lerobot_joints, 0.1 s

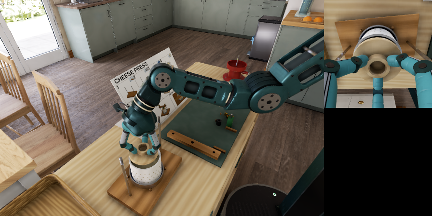R joints -2 38 70 17 -71 154, 642 54 168, 1 0 -100, -89 -46 -1, 36, tips 0 -27 151, 22 13 151, -22 13 151. Torso joints 743. Base. Camera 542 436 626, 7 -79 -61, -100 -7 -3
{"j1.pos": -2.3, "j2.pos": 38.2, "j3.pos": 69.8, "j4.pos": 17.1, "j5.pos": -71.1, "j6.pos": 154.5, "grip.pos": 24, "thumb_x.pos": 0.0, "thumb_y.pos": -27.0, "thumb_z.pos": 151.2, "index_x.pos": 22.2, "index_y.pos": 12.8, "index_z.pos": 151.0, "middle_x.pos": -22.5, "middle_y.pos": 13.0, "middle_z.pos": 151.0, "t1.pos": 743.4, "forward.pos": 0.0, "left.pos": 0.0, "turn_left.pos": 0.0}

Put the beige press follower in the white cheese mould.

{"j1.pos": -2.4, "j2.pos": 38.0, "j3.pos": 68.5, "j4.pos": 17.2, "j5.pos": -70.1, "j6.pos": 154.3, "grip.pos": 14, "thumb_x.pos": 0.0, "thumb_y.pos": -12.9, "thumb_z.pos": 145.5, "index_x.pos": 6.2, "index_y.pos": 1.8, "index_z.pos": 143.0, "middle_x.pos": -6.6, "middle_y.pos": 1.0, "middle_z.pos": 142.2, "t1.pos": 743.4, "forward.pos": -0.2, "left.pos": 0.0, "turn_left.pos": 0.0}
